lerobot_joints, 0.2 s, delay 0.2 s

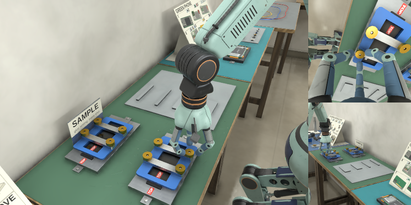R joints -47 17 110 -12 46 60, 296 323 66, 0 0 -100, 99 -11 0, 32, tips 0 -24 147, 21 12 147, -21 12 146. Torso joints 146. Base. Camera 137 805 554, 40 -73 -56, -88 -47 -2
{"j1.pos": -46.6, "j2.pos": 17.0, "j3.pos": 109.9, "j4.pos": -11.7, "j5.pos": 45.8, "j6.pos": 60.4, "grip.pos": 23, "thumb_x.pos": 0.0, "thumb_y.pos": -24.4, "thumb_z.pos": 146.7, "index_x.pos": 21.3, "index_y.pos": 11.6, "index_z.pos": 146.6, "middle_x.pos": -20.6, "middle_y.pos": 12.0, "middle_z.pos": 146.1, "t1.pos": 146.3, "forward.pos": 0.0, "left.pos": 0.0, "turn_left.pos": 0.0}

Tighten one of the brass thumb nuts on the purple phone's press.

{"j1.pos": -46.1, "j2.pos": 18.9, "j3.pos": 104.4, "j4.pos": -11.0, "j5.pos": 49.1, "j6.pos": 9.2, "grip.pos": 24, "thumb_x.pos": 0.0, "thumb_y.pos": -24.3, "thumb_z.pos": 146.8, "index_x.pos": 21.3, "index_y.pos": 12.7, "index_z.pos": 146.6, "middle_x.pos": -21.1, "middle_y.pos": 12.2, "middle_z.pos": 146.2, "t1.pos": 146.2, "forward.pos": -0.1, "left.pos": -0.1, "turn_left.pos": 0.0}
